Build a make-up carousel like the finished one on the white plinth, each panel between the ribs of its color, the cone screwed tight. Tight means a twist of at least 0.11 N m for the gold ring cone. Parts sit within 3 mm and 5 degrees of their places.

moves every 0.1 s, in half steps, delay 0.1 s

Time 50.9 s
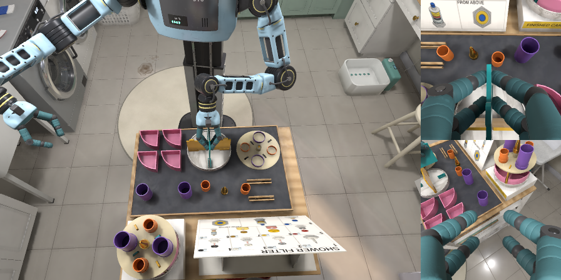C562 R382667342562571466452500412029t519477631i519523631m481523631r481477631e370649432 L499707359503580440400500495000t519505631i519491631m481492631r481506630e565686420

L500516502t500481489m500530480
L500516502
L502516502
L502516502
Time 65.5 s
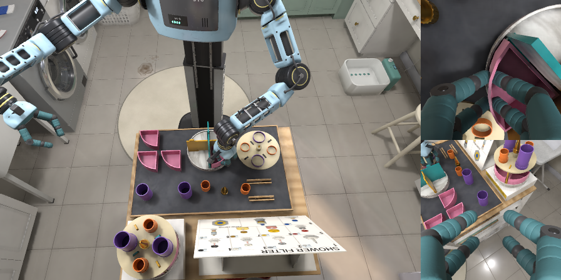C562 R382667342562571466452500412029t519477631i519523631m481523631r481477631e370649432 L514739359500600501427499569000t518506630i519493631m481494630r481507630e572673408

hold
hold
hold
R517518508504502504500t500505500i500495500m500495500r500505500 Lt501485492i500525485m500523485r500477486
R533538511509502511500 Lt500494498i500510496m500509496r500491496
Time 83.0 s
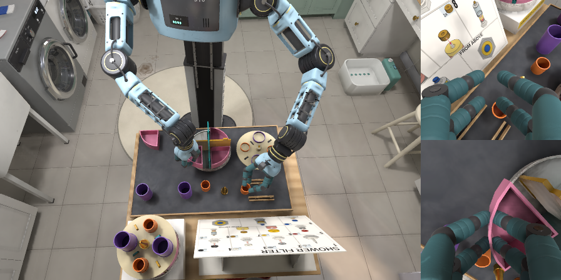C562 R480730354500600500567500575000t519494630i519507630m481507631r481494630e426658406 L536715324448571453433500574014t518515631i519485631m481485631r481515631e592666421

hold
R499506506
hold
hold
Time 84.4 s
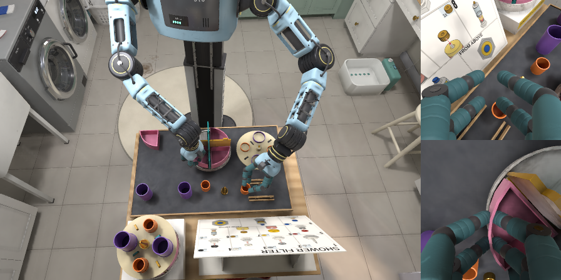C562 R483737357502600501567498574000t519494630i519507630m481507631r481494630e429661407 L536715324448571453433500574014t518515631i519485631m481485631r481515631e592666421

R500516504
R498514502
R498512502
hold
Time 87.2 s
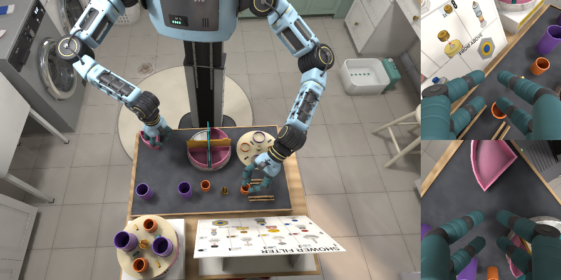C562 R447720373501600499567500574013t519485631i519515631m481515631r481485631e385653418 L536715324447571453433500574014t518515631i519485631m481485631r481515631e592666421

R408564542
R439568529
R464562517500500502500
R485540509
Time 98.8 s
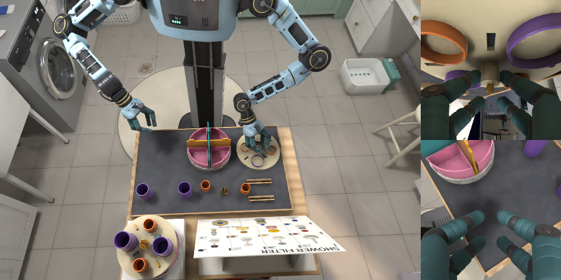C562 R438716383546585475452500412014t519485631i519515631m481515631r481485631e366663457 L554744374542574447578500562018t518516632i519482632m481486631r481514631e593669429

L500500502500504500500t500483491i500528484m500523486r500477487
L500480502t500479489i500532481m500526484r500475484
L500454502t500478490i500533482r500479488
L500422500m500520488
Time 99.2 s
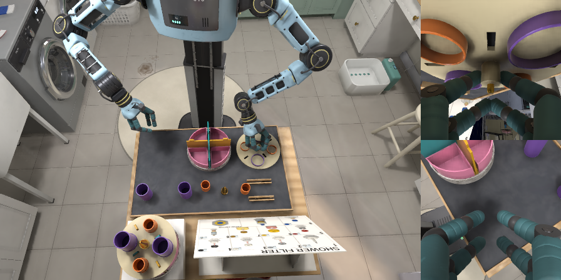C562 R439716383546585475452500412014t519485631i519515631m481515631r481485631e366663457 L554742374541574447580500561015t518515630i519484630m481495626r481505626e594669429

L500400502
L494386501500502500500i500533481
L484384501500506500500
L464388499502512500500
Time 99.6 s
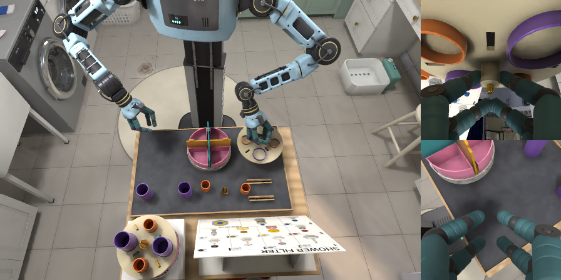C562 R439716383546585475452500412014t519485631i519515631m481515631r481485631e366663457 L553726374540574446580500560015t518515630i519484631m481495626r481505627e598662429

L442398497502518500500e494486471
L414420497502526500500e475512460
L394442495502532502500e456530450
L378468496502538502500
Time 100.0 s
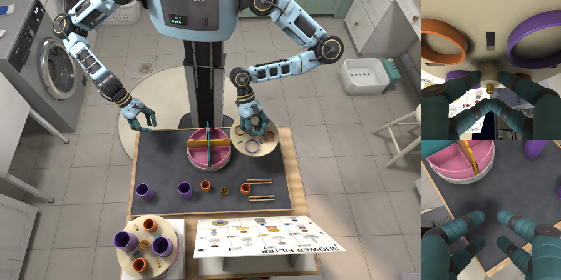C562 R439716383546585475452500412014t519485631i519515631m481515631r481485631e366663457 L542709374533576443586500550015t518515630i519484631m481495626r481505627e598659426

L370484495502540502500
L368496497500542500500
L368502497498542500500
L374510497496542500500
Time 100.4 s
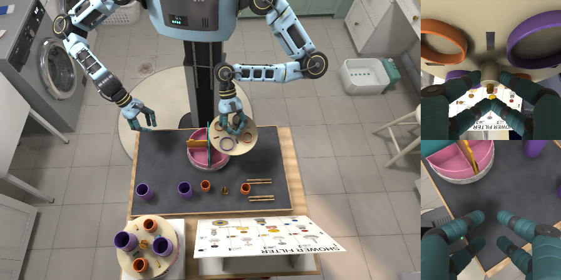C562 R438716383546585475452500412014t519485631i519515631m481515631r481485631e366663457 L520706372519576438596500529015t518515630i519484631m481495626r481505627e587668417

L382518496496538500500
L410530498496530500500
L438536499496520502500
L470530501498512502500
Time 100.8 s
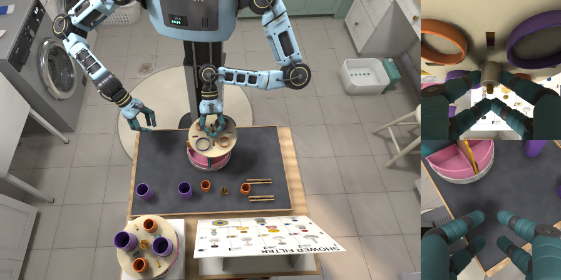C562 R438716383546585475452500412014t519485631i519515631m481515631r481485631e366663457 L501709371507575434600499509015t518515630i519484631m481495626r481505627e574674411

hold
hold
L502502502
hold
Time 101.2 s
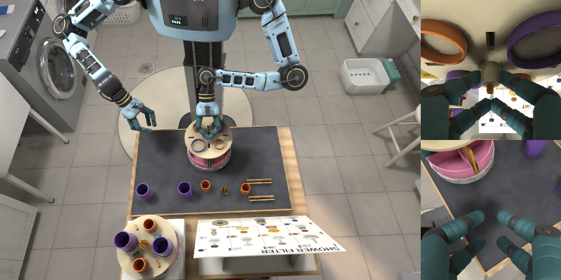C562 R438716383546585475452500412014t519485631i519515631m481515631r481485631e366663457 L498712371504574433600500505015t518515630i519484631m481495626r481505627e572676411

hold
L502504502
L502508502500500502500
L502512500
L502514500502502504500
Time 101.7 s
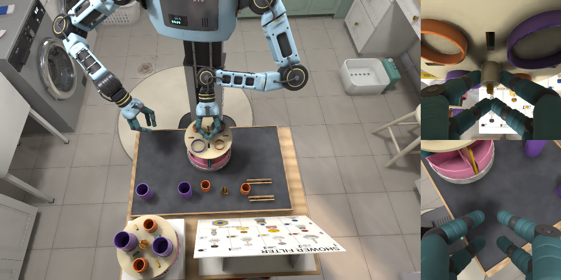C562 R438716383546585475452500412014t519485631i519515631m481515631r481485631e366663457 L498713371503574433600500505015t518515630i519484631m481495626r481505627e573676412

L502516500
L502516502e506494497
Re496490496 L502516502
L502514502
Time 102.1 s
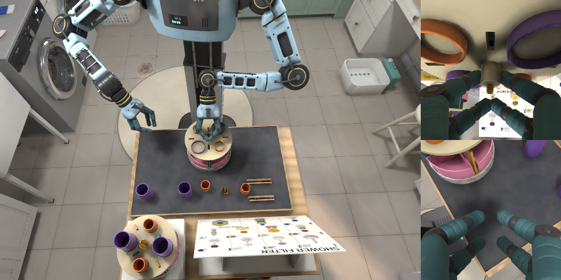C562 R438716383546585475452500412014t519485631i519515631m481515631r481485631e366663457 L498715371502575434600502504015t518515630i519484631m481495626r481505627e574676412

L502514502
L500516502
L500516504
hold
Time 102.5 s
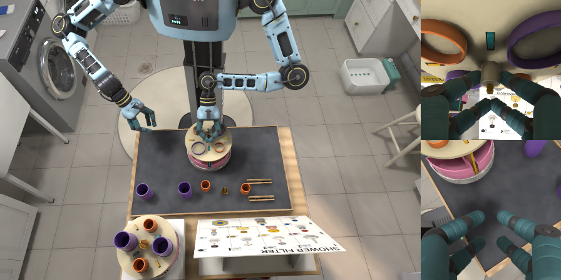C562 R438716383546585474452500412014t519485631i519515631m481515631r481485631e366662457 L498718371502575434600502504015t518515630i519484631m481495626r481505627e574675412

hold
L502502502
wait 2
Lt500488496i500520491m500512494r500488494
Lt500499500i500502500m500501500r500499500
Lt500502500i500498500m500498500r500502500
Lt500504500i500496500m500496500r500504500
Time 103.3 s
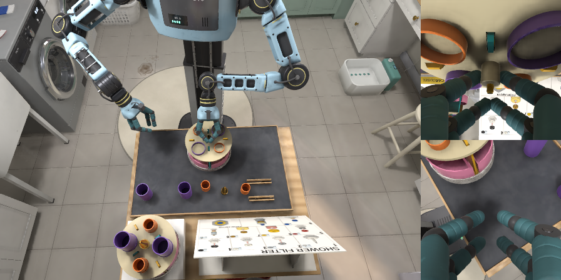C562 R438716383546585474452500412014t519485631i519515631m481515631r481485631e366662457 L498718371501575434600502504018t518516630i519482631m481494627r481506628e574676413

Lt500507500i500494500m500490501r500510501
Lt500507500i500493499m500488502r500512502
Lt500504501i500496500m500488503r500512503
Li500499500m500491502r500508502
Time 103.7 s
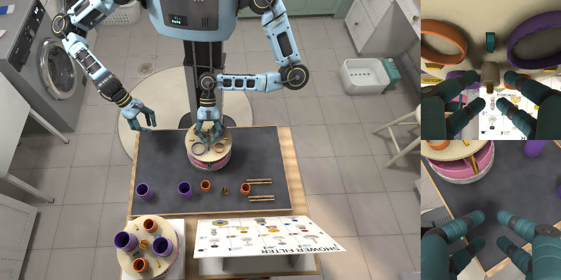C562 R438716383546585475452500412014t519485631i519515631m481515631r481485631e366662457 L498719371501575434600502504031t518523630i519476631m481484629r481516629e574676413

L502492504500498502500m500494502r500506502
L501470508
L505444508503486512500
L510424501510466529500r500501500
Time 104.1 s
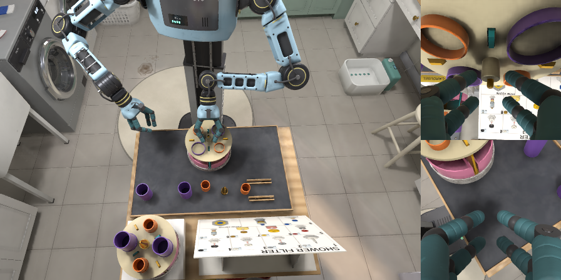C562 R438716383546585475452500412014t519485631i519515631m481515631r481485631e366662457 L498716371501575434600503505032t518524631i519476631m481477631r481523631e574676412

L517428485516444544500
L521454470521428554500
L524484456523418558500
L525506448525412558500
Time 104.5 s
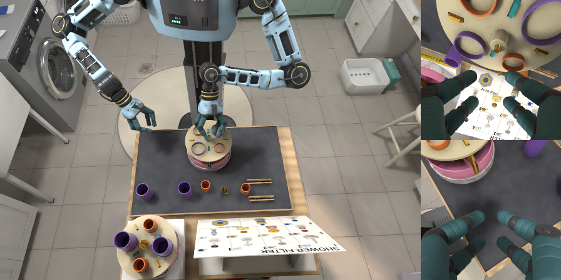C562 R438716383546585474452500412014t519485631i519515631m481515631r481485631e366662457 L501705369502582442589525538032t518524631i519476631m481477631r481524631e574676413

L525518446525408554500
L525522444526406550500e471522506
L525524444524404546500
L525522444525404542500
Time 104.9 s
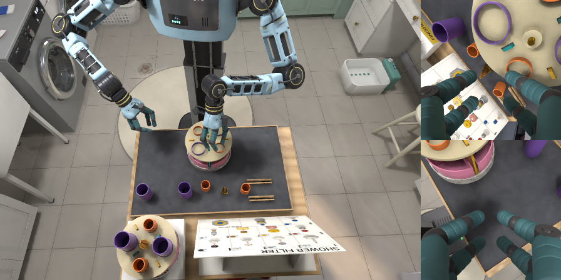C562 R438716383546585474452500412014t519485631i519515631m481515631r481485631e366662457 L505708359501590457545538581032t518524631i519476631m481477631r481524631e571680416

L525522446523402540500
L525522446523400534500
L525524446524398530500
L525524444524398526500
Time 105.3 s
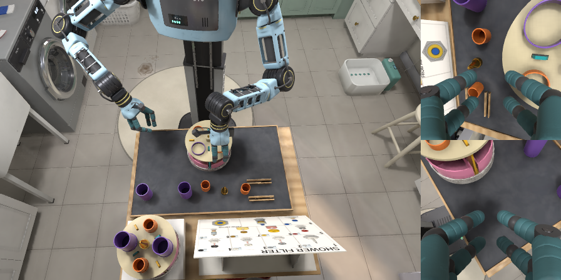C562 R438716383546585474452500412014t519485631i519515631m481515631r481485631e366662457 L509712350501596472484528595032t518524631i519476631m481477631r481524631e563684415

L523526444524396522500
L523528444525396518500
L523540446525398512500
L523558448523402508500
